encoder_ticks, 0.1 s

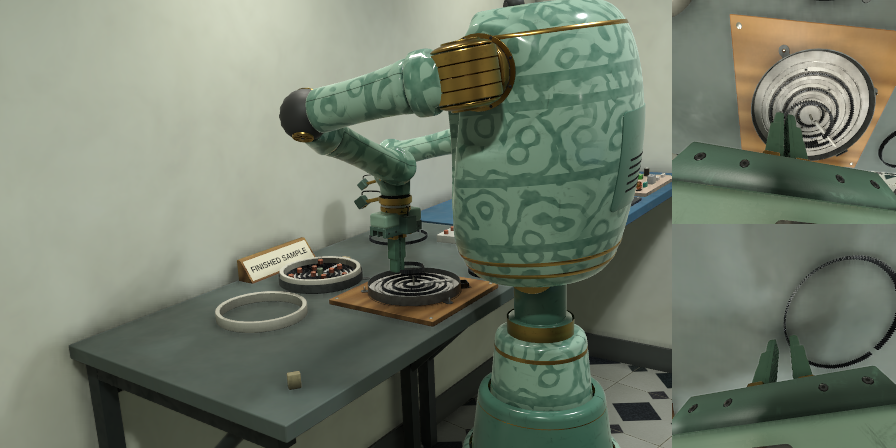R joints 49 41 -51 58 88 -94 14, 510 -415 41, -2 0 -100, 38 -92 -1, 17. L joints 86 2 -121 103 94 -76 111, 309 -13 81, 1 3 -100, -30 -95 -3, 4. Torso joints 408. Base. Camera -381 1354 551, 51 -83 -23, -86 -51 -7
2605,2518,1470,2707,3051,975,2211,17,3027,2076,676,3224,3123,1186,3313,4,408,0,0,2048

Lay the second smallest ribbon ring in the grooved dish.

2601,2513,1468,2700,3039,988,2205,17,2994,2048,667,3185,3102,1194,3307,4,408,0,0,2048
